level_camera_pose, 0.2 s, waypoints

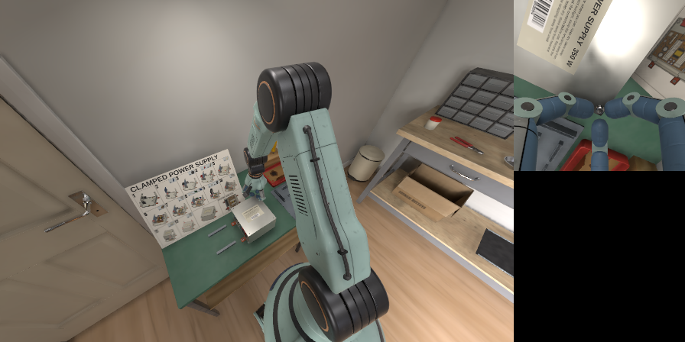R -4 675 473, 0 100 -1, -56 1 83, 14, tips 0 -15 133, 13 7 133, -13 8 132. Base. Camera 769, 0 73 68, 100 0 0
R499669368500600499444501583014t500500500i500500500m500500500 B500500500

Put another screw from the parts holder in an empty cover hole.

R499667368500600499444501583014m499500500
